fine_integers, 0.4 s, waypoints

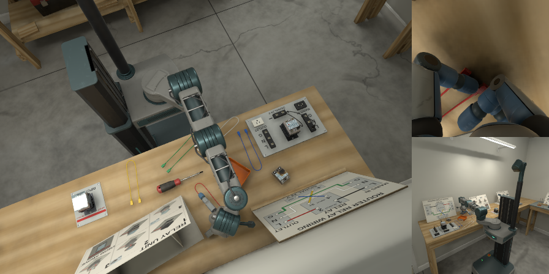R 96 -635 847, -4 12 -99, -95 -30 0, 15, tips 0 -17 127, -23 0 98, 0 17 127, -131 0 131. Base. Camera 77 -739 1996, 8 38 -92, 93 -37 -7
9600,-63476,84731,-24729,18107,1498,1501,0,-1692,12730,-2344,0,9797,0,1709,12729,-13051,0,13137,0,0,0

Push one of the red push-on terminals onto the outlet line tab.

9614,-63457,84571,-24799,18100,1544,1004,0,-1390,12954,-2340,0,9786,0,1509,12829,-13093,0,13113,-22,0,-3
